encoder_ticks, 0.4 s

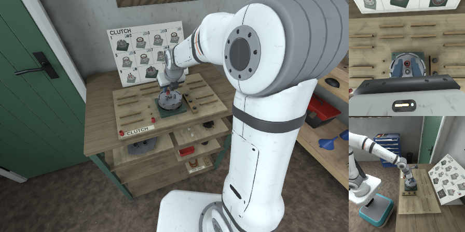R joints -25 15 110 4 29 -7, 567 242 107, 38 21 -90, 48 -88 0, 23. Torso joints 401. Camera 1 157 569, 65 6 -76, 10 -100 0
1766,2217,3300,2094,2380,1970,23,401

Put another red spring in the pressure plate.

1743,2177,3308,2088,2416,1982,27,401
